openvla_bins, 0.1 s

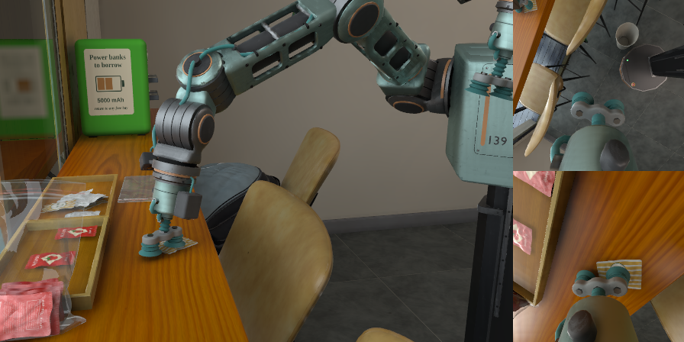R -142 118 767, -20 98 6, 57 7 82, 0. L 312 -102 700, -23 92 32, 88 6 47, 40. Camera 309, 0 -97 -25

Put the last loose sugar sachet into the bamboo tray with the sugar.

123 119 134 128 130 129 0 128 128 128 128 128 128 255
